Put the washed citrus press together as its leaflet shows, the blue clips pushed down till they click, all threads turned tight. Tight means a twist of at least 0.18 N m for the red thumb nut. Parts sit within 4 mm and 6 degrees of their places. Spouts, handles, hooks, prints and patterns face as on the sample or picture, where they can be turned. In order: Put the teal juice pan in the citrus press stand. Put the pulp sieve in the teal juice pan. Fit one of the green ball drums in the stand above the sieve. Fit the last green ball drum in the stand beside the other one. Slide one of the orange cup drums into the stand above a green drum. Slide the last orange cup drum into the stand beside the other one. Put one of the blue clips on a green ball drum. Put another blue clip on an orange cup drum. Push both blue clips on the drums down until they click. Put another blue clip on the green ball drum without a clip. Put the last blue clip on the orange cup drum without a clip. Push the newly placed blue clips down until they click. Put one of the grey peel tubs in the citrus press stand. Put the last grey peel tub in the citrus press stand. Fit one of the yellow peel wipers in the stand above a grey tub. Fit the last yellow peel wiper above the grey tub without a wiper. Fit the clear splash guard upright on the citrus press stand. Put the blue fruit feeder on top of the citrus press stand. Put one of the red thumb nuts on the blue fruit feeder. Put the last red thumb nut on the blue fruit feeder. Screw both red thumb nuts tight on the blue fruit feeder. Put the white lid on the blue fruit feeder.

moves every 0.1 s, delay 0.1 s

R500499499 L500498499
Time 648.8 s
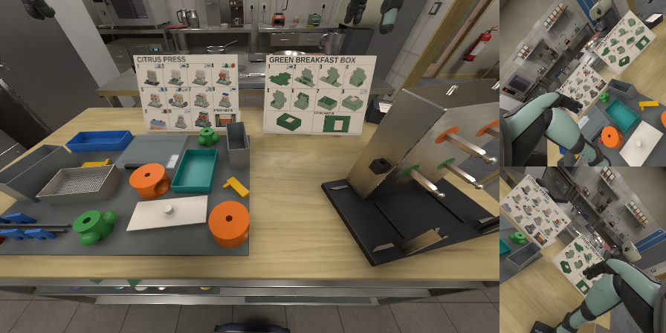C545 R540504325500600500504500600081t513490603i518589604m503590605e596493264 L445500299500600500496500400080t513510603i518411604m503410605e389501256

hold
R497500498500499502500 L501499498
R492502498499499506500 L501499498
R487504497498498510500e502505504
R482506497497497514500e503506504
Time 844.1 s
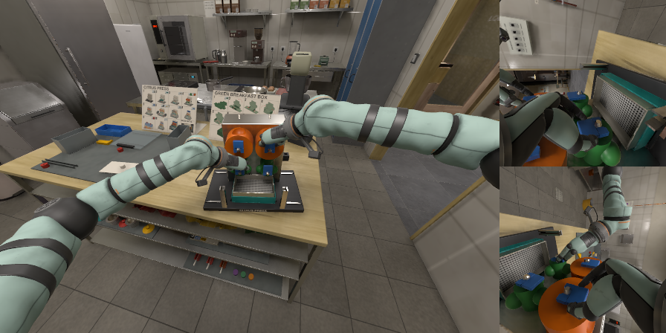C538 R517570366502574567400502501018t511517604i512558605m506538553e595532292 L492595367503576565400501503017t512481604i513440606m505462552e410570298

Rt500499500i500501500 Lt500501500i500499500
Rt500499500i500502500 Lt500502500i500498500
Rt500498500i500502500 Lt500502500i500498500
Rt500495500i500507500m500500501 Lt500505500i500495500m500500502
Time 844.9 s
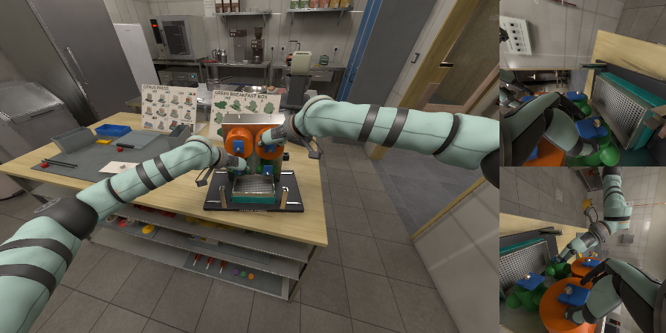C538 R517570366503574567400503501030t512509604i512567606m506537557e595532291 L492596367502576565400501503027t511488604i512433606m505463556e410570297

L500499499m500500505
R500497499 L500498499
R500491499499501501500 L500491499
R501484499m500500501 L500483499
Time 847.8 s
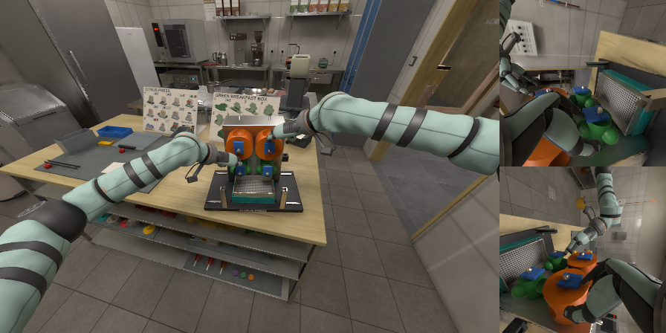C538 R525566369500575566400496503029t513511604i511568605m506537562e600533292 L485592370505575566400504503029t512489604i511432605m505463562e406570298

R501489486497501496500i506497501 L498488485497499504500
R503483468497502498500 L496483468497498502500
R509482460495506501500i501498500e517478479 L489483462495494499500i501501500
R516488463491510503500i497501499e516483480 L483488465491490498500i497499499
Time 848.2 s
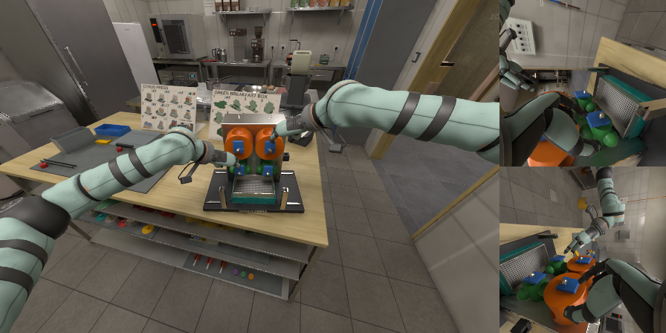C538 R526561358503578563400498506028t513511604i517566606m506537562e603528284 L483587359502578562400502500028t512489604i516434606m505463562e401565293

R520495471489512504500e514488482 L481494473489488497500
R521499478488512504500i497502499 L481499479488488496500
R521500481488512504500 L480500482488488496500i499499500
R520500480489513505500 L480499481488488496500i499499500
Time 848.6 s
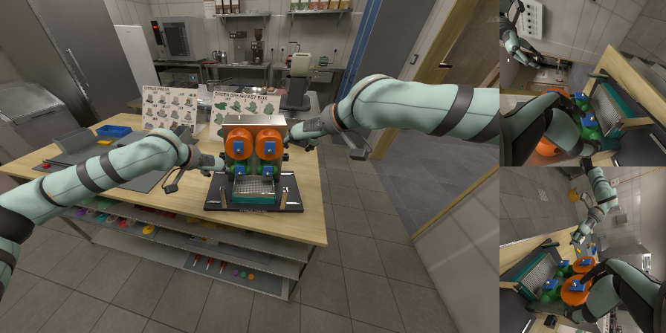C538 R535560347507587549403494524029t513511604i513567605m506537562e610522277 L474585349496587549402506482028t512489604i513433605m505463562e393560289

R520498478489513505500 L480498479489488496500
R521498477489512505500 L481498478489488496500
R521498477489512504500 L481498479489488496500
R519499479489511504500 L481499482489488496500
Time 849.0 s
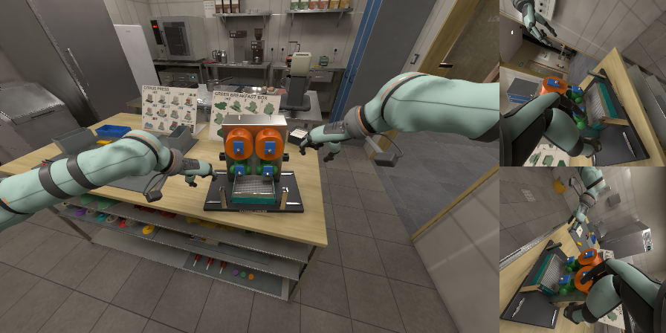C538 R544560337508594532410492544029t513511604i513568605m506537562e617520267 L466585340494594533407507463029t512489604i513432605m505463562e385556282

R515499485491509503500 L485499486491491497500
R511499490494507502500 L490499490494494498500
R505500494497503501500 L495499495497497499500
hold
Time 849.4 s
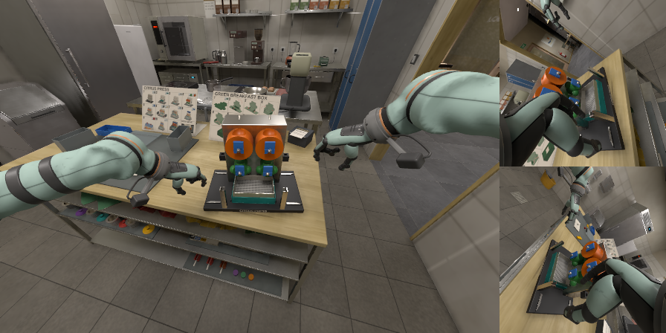C538 R550560330507598521417494555029t513511604i513568605m506537562e621519261 L460585334495598521413506451029t512489604i513432605m505463562e380552276

R500499499 L500499499
hold
hold
B502504500
B505513500
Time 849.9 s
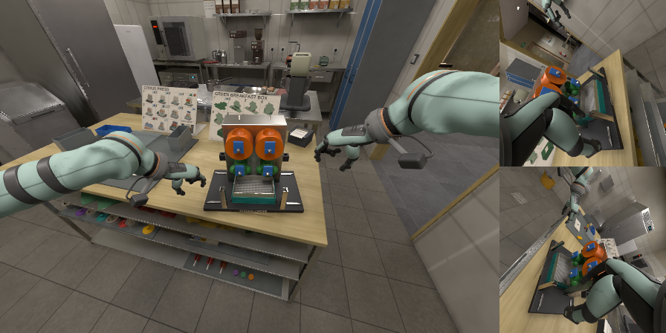C538 R550560330507598520417494555029t513511604i513568605m506537562e621519260 L460585334495598521413506451029t512489604i513432605m505463562e380551275

B509522500
B512530500
L494501501 B515538500
B518546500
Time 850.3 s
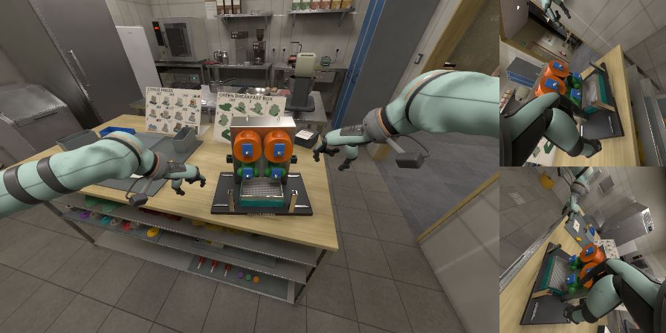C538 R549560331507598520417494555029t513511604i513568605m506537562e621519260 L459585334495598521413506451029t512489604i513432605m505463562e381552275

B520552500
B522556500
B524559500
B525561500
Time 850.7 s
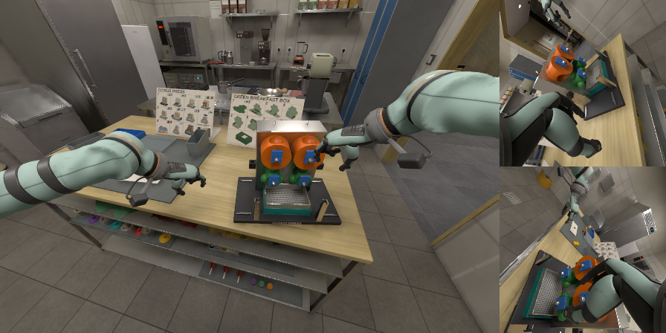C538 R550560330507598521417494555029t513511604i513568605m506537562e624519259 L460585334495598521413506451029t512489604i513432605m505463562e383551274

B525563500
B525563500
B524560500
B522557500
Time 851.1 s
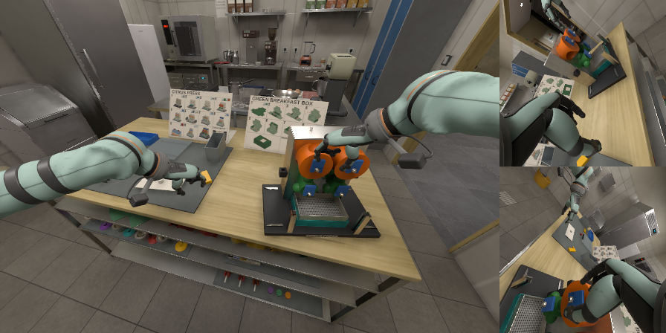C538 R550560330507598520417494555029t513511604i513568605m506537562e624519259 L460585334495598521413506451029t512489604i513432605m505463562e384551274

B521553500
B519548500
B516541500
B513533500
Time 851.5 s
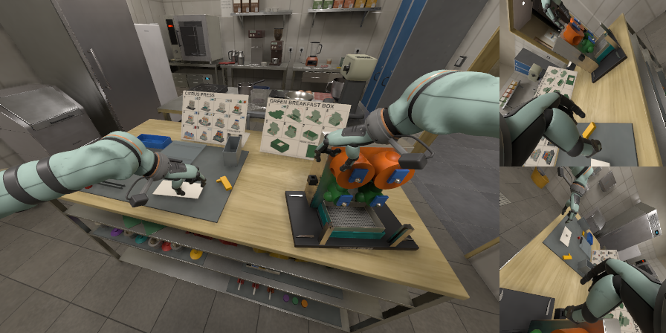C538 R550560330507598520417495555029t513511604i513568605m506537562e624519259 L460585334495598521413506451029t512489604i513432605m505463562e383551274

B510525500
B506516500
B503507500
B503504500
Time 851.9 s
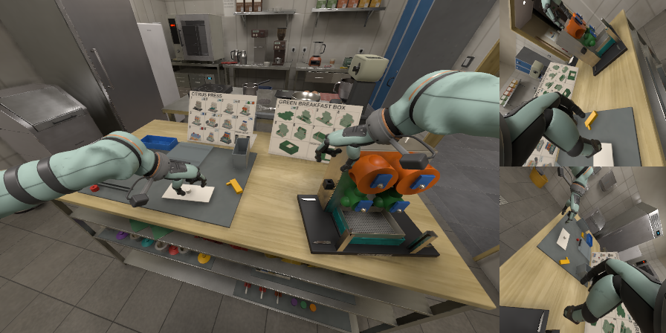C538 R550560330507598520417495555029t513511604i513568605m506537562e623519259 L461586333495598521413506451029t512489604i513432605m505463562e382551275

B505509500
B509518500
B514527500
B519535500
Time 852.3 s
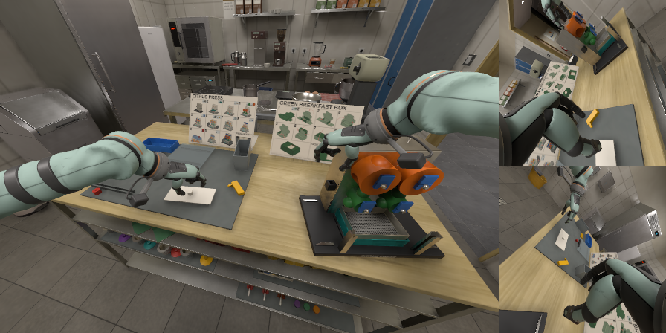C538 R549560331506598521417494555029t513511604i513568605m506537562e620519261 L459585334494598521413506451029t512489604i513432605m505463562e379552276

B522541500
B525546500
B528551500
B530555500
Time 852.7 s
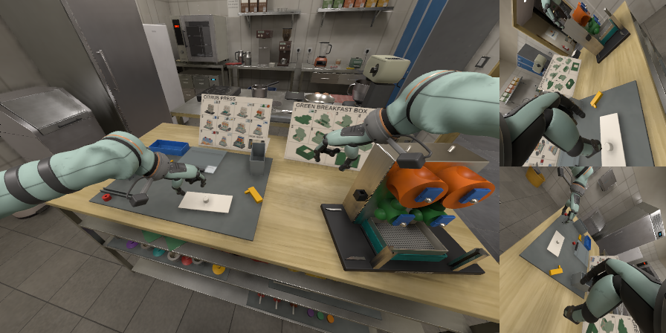C538 R550560331507598520417494555029t513511604i513568605m506537562e623519259 L460585334495598521413506451029t512489604i513432605m505463562e383552274

B531558500
B532559500
B532560500
B531559501
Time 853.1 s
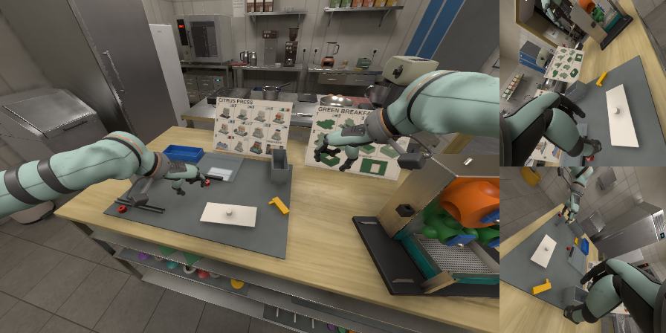C538 R550560330507598520417494555029t513511604i513568605m506537562e624519258 L460585334495598521413506451029t512489604i513432605m505463562e383551274

B530556501
B529553500
L502498498 B526549500
B523543500
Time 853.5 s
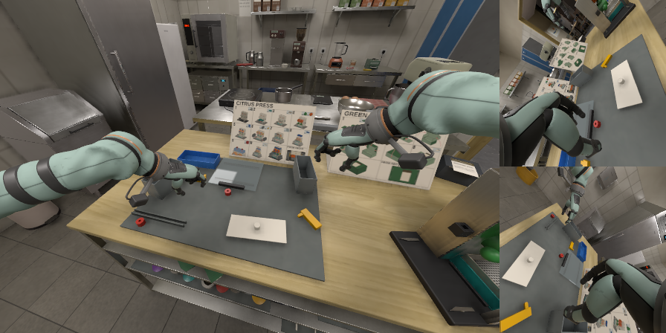C538 R550560330507598520417495555029t513511604i513568605m506537562e624519258 L460585334495598521413506451029t512489604i513432605m505463562e383551274

B520536500
B516529500
B511521500
B507513500
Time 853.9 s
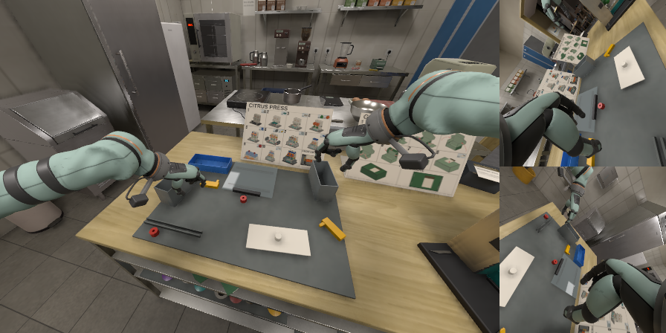C538 R550560330507598520417495555029t513511604i513568605m506537562e623519258 L460586333495598521413506451029t512489604i513432605m505463562e382551274

B503506500
hold
hold
hold
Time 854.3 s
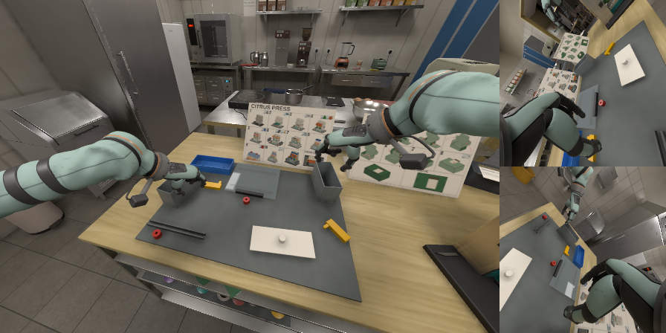C538 R550560330507598520417494555029t513511604i513568605m506537562e621519260 L460585334495598521413506451029t512489604i513432605m505463562e380551275

hold
hold
hold
hold
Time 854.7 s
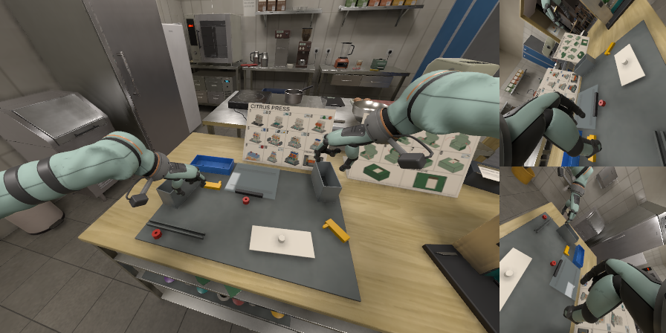C538 R550560330507598520417494555029t513511604i513568605m506537562e621519260 L460586334495598521413506451029t512489604i513432605m505463562e380551275

hold
R505503505501498500500t500497500i500503500 L496499504501503500500t500502500i500497500
R509508513501496499500t500492500i500508500 L491500510501508501500t500508500i500492500
R514513522501494498500t500487500i500513500 L485501517502512501500t500513500i500487500
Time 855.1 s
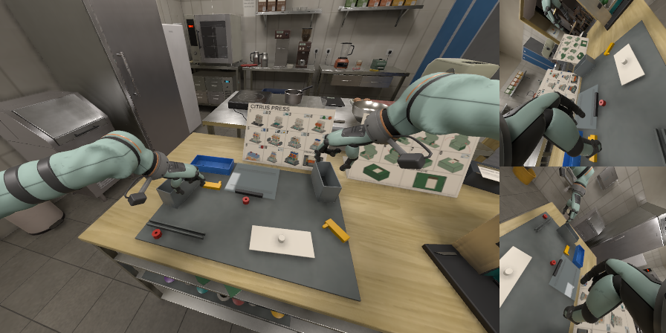C538 R551561332507597521416494553031t513509604i513569605m506537562e621520261 L458586336496597522411506454030t512490604i513431606m505463562e380552275

R519516529502492498500t500485500i500514500 L481501523503515501500t500515500i500485499
R521518532503490498500i500510500 L480501525503516501500i500490499
R522519532503490498500 L480501524503516502500
R522519532503491498500 L479501523503517502500
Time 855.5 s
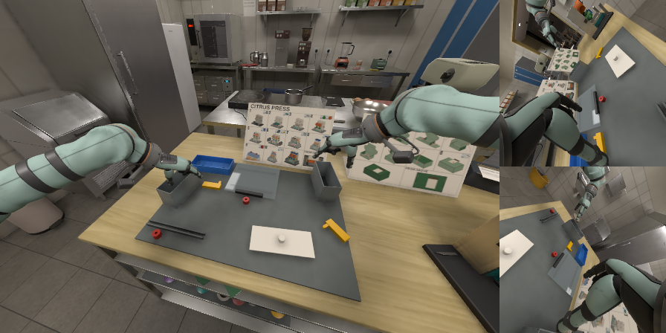C538 R559569345506597524409496542055t513493604i513585605m506537562e620525266 L451587346500597526403506475054t512506604i512415605m505463562e380555276

R522520532503491498500 L479500524503517502500
R521519532503490497500 L479501524503516502500t501500500
R521519532503490497500 L479501525503516502500
R521519532503491498500e481519526 L479501525504517502500
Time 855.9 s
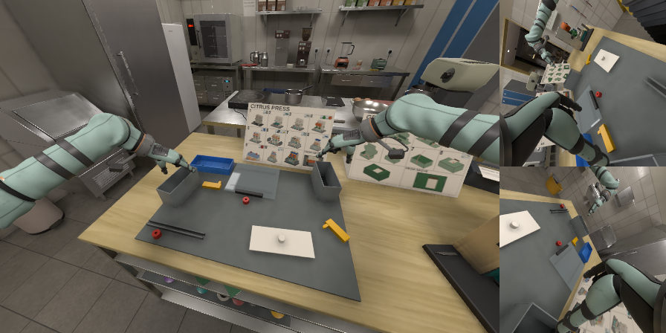C538 R570579362505596529403497526055t513493604i513585605m506537562e615537277 L440588358505596529400504504055t513507604i512414605m505463562e387559284

R521520532503491498500e477523526 L480501524504517502500
R519522528503492497500e475530526 L479504524503516503500
R516527523503494497500e474532523 L480509523503515503500
R511532515502496498500e476531519 L485521518503512502500
